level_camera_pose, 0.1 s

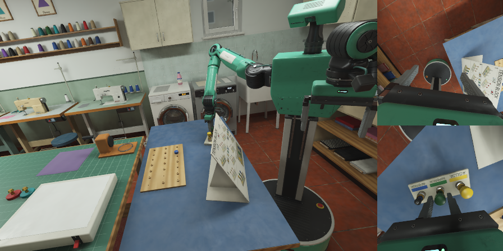R 87 607 1155, 0 100 0, -40 0 -92, 36. L 340 258 417, 0 100 0, -86 0 50, 110. Base. Camera 1511, -5 44 90, 99 12 0
R522652539500600500460500408036 L585564354500600500414500550110 B500500500

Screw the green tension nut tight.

R522652539500600500511500401036
